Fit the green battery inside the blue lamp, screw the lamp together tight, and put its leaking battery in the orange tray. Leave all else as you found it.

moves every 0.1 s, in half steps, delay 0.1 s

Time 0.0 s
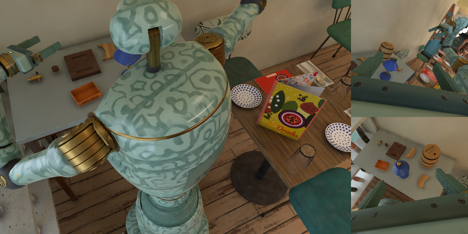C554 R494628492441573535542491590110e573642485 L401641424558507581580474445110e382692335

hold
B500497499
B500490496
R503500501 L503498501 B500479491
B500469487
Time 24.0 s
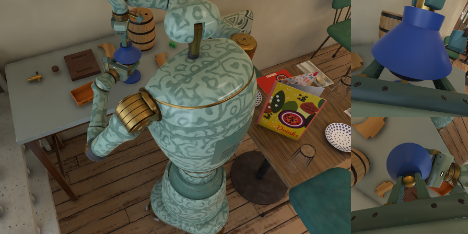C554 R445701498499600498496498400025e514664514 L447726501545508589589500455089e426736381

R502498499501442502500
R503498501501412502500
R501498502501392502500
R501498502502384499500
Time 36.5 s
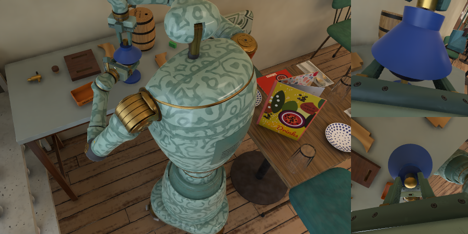C554 R445700498499600498593500463036e515657514 L447726501545508589589500455089e426736381

R502498499500618500500
R502498499500618500500
R501500497498610501500
R501500497498590501500
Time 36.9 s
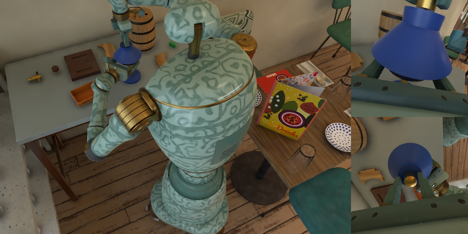C554 R445700498498600499533499406036e515660514 L447726501545508589589500455089e426736381

R500498500500562500500
R500498500500528500500
R501498497500508500500
hold
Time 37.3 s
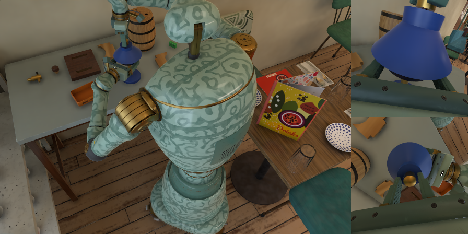C554 R445700498498600498496498400036e514662514 L447726501545508589589500455089e426736381

hold
R500498500500498500464
hold
hold
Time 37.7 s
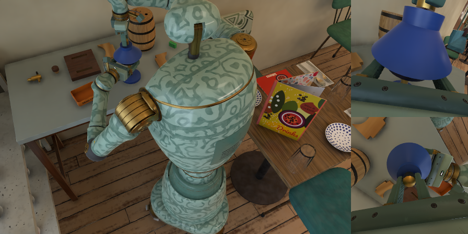C554 R445700498498600498497498400025e514662514 L447726501545508589589500455089e426736381

R502500499
R502500499500486500500
R502500499500458500500
R500500500500426500500
R501500502503402501500e504488501
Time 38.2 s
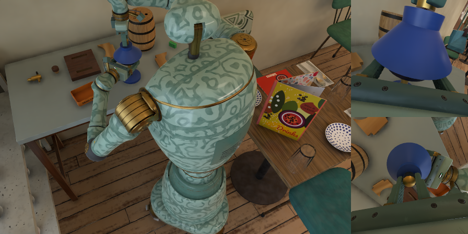C554 R445700498498600498510498401025e514662514 L447726501545508589589500455089e426736381

R501500502503386501500
R501500502503380501500
R501500502503380501500
R501500504503380501500
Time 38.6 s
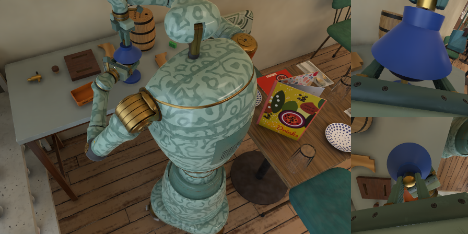C554 R445700498499600498569499427025e515658514 L447726501545508589589499455089e426736381

R499500504503380501500
R499500504501380502500
R499500504501380502500e502492499
R499500504501380504500
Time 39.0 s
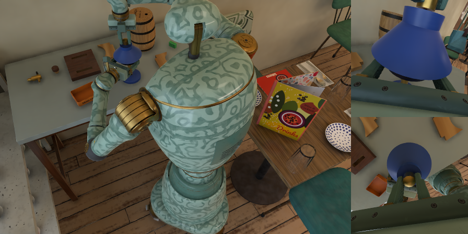C554 R445700497500600498599500515025e515654513 L447726501545508589589499455089e426736381

R499500503501380504500
R497500503501380504500
R497500503501380504500
R497500503501382504500
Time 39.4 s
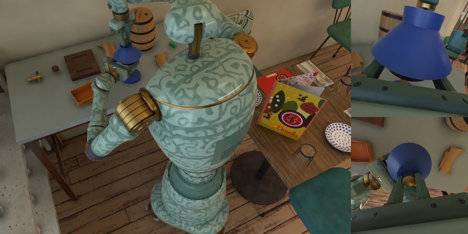C554 R445700498500600498553502585025e516651513 L447726501545508589589499455089e426736381

R499500503501380502500
R498498501501380502500
R498498501501380502500
R498496501501380504500
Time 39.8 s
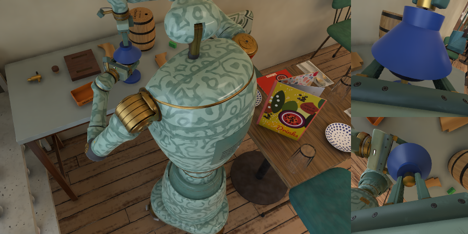C554 R445700498500600498471502596025e516648512 L447726501545508589589499455089e426736381

R498494501501380504500
R498494501501380502500
R497492499503390501500
R499492498503408501500
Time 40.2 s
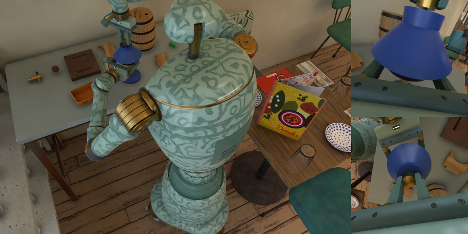C554 R445700498500600498409500541025e516646512 L447726501545508589589499455089e426736381

R499496498501438502500
R500498500501470502500
hold
hold
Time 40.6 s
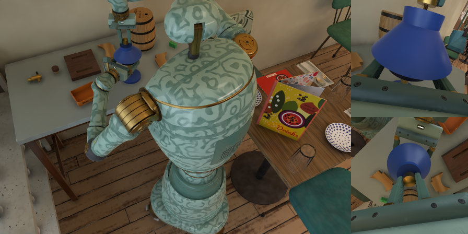C554 R445699498499600499400499495025e517644511 L447726501545508589589499455089e426736381

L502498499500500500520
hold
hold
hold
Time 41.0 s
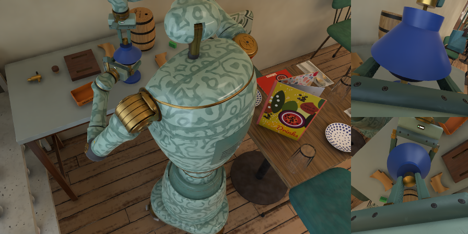C554 R445699498499600499400499494025e517644511 L448726501545508589589499455109e426736381

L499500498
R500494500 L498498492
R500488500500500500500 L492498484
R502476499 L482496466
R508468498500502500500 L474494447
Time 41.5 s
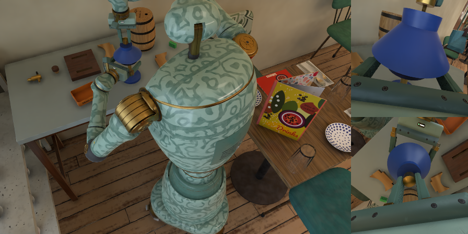C554 R445698498499600499400499495025e517644511 L447726499545508589589500455109e425736379

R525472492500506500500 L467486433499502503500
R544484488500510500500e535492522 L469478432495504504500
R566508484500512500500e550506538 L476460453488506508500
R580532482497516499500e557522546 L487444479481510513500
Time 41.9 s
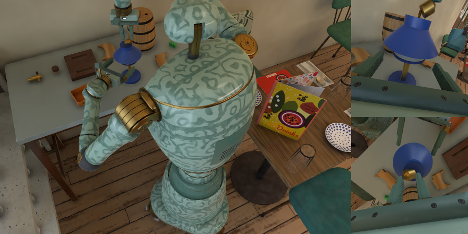C554 R450693497498600500400498498018e521641513 L440723487545510589589500454109e421732367

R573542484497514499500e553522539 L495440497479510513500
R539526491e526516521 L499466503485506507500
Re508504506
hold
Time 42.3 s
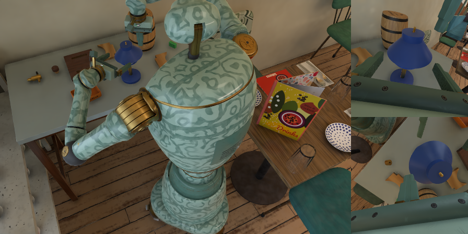C554 R463700494498600499400498507000e531645520 L439713485549525584586500449109e411722370

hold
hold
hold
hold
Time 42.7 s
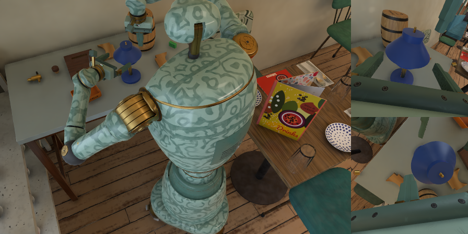C554 R462700494499600499400499507000e531644520 L438714484549525584586500449109e411722370

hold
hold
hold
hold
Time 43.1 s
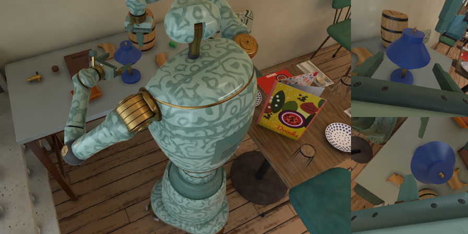C554 R462700494499600499400499507000e531644520 L438714484549525584586500449109e411722370

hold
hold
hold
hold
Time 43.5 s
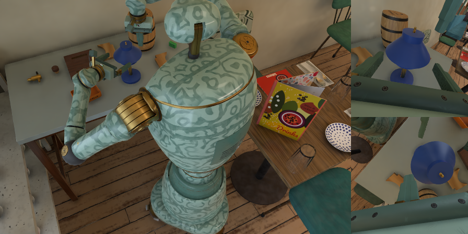C554 R462699494499600499400499507000e531644520 L438714484549525584586500449109e411722370

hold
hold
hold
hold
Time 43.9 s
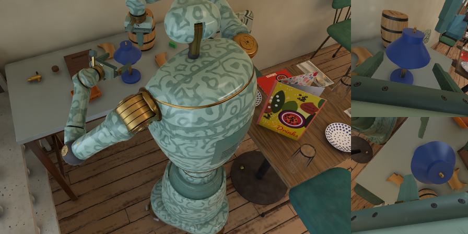C554 R462700494499600499400499507000e531644520 L438714484549525584586500449109e411722370

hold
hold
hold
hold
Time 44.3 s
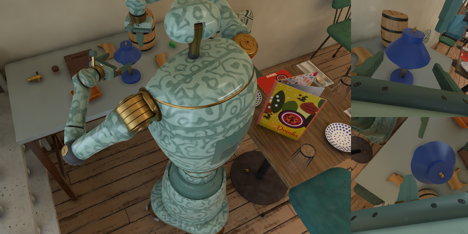C554 R462700494499600499400499507000e531644520 L438714484549525584586500449109e411722370

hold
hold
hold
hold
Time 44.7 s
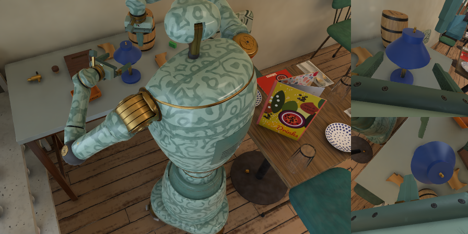C554 R462700494499600499400499507000e531644520 L438714484549525584586500449109e411722370

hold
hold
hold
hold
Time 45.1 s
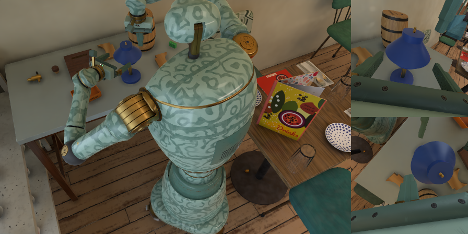C554 R462699494499600499400499507000e531644520 L438714484549525584586500449109e411722370

hold
R499492496497504503540 L491500492
R496484493491506505540 L478498484
R492472490484512509540 L458498474
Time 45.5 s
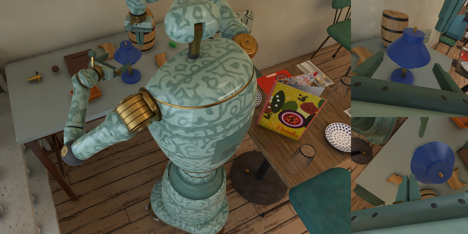C554 R462699494497600497400498508018e531644520 L437714483549525584586500449109e411722369

R489462487479518513540 L443498466
R488454483476520516540 L434500461
R486450482476522516538 L431504457499502503500
R483450480475522519500 L430514460494508506500
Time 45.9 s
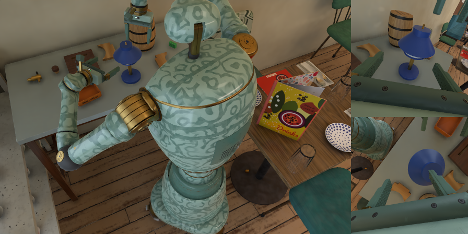C554 R460690491487598483403490522097e534646522 L425714476549525583586500449109e409718362

R481454481474522517500 L434526465490512508500
R477460482474522517500 L433536469487516511500
R473470482474520517500 L435544469483520514500
R468478479473520519500 L435546469482522516500
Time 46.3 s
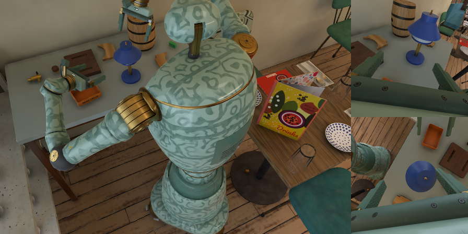C554 R455681487471591470409484539110e537650525 L411720469555534576581501441109e406713360

R465482478473522519500 L435546469482522516500
R463484478474522517500 L433546469482524516500
R463484478474522517500 L433546469482522516500
R463484478474522517500 L436546471482522516500
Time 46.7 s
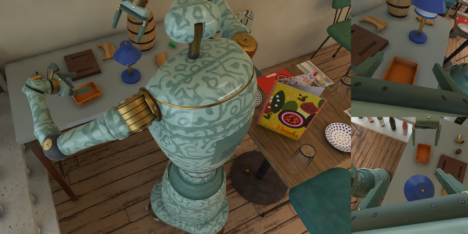C554 R448678483455579459419483556110e538657527 L396730463562549561570502428109e401706366

R464482480475522519500 L440542471484520516500
R464482480475520519500 L455532477487516513500
R465486482475520519500 L472520484492510507500
R470492485475522519500 L487510492495504504500
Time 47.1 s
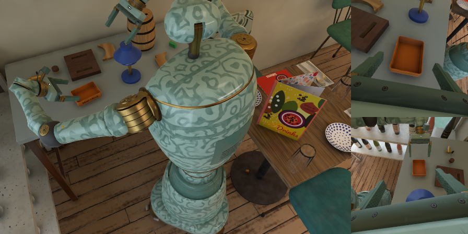C554 R440674479439564454431485571110e537665527 L385738457564560548560500420109e397700375

R477498489475522519500
R485506492474522517500
R488512496474522517500
R489516497474520517500
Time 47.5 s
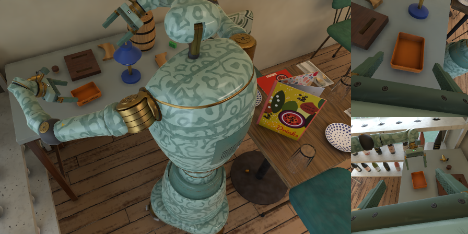C554 R435675477424547455445491583110e538674528 L384738457564562546559500419109e397699377

R491514497476518516500
R495510497481514513500
R497506497488510508500
R499502498
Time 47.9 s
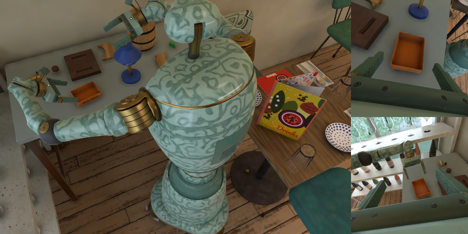C554 R434677477415532458456500590110e541685528 L384738457564562546559500419109e397699377

R499500498499502503500
hold
hold
R502498499 L505506503
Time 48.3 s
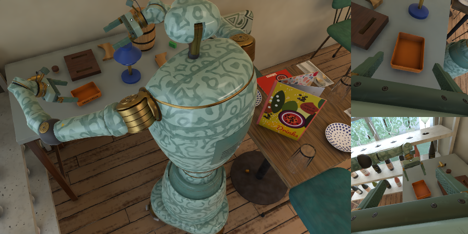C554 R433678477414531459457500590110e542687527 L384738457564562546559500419109e397699377

L508514506
L514528510
L519540513
L524544515498500501500
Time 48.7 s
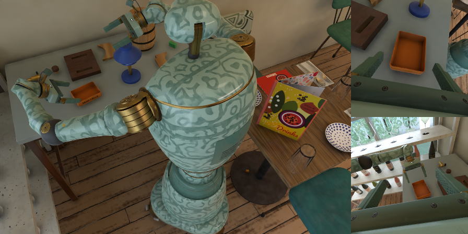C554 R433677477414531459457500590110e542687527 L386743458564562546559500419109e397701378

L522540516
L518534511
L515524508
L510516505
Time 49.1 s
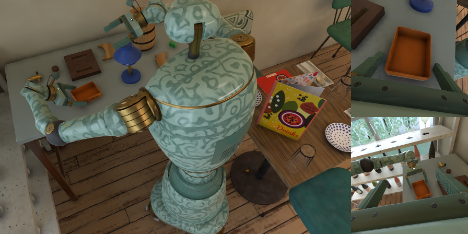C554 R433677477414531459457500590110e542687527 L390751461564562546559499419109e399705380

L506508504
hold
L500500500
hold
hold
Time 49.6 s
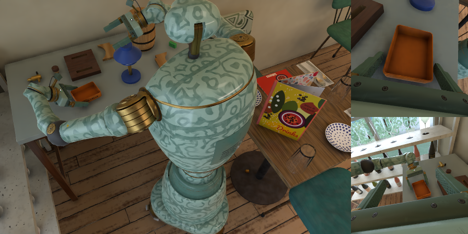C554 R433677477414531459457500590110e542687527 L391753462564562546559499419109e400706380

L502498499500500500470
hold
hold
hold
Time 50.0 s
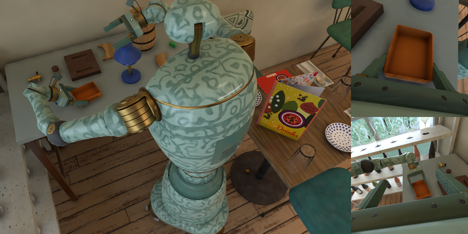C554 R433678477414531459457500590110e542687527 L391753462564562546559499419089e400706380

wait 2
L500490500
L500478500
L502458499
L504444499502500499500
L506434500506502494500
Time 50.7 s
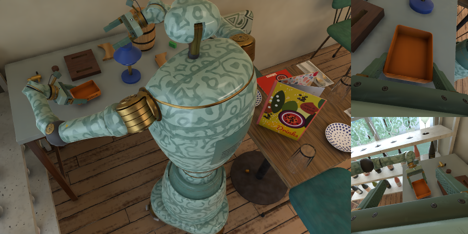C554 R433678477414531459457500590110e542687527 L391748462563562546559499419089e399705379

L511434501510504484500
L518436503513506477500
L522440503518508471500
L524440503519510468500
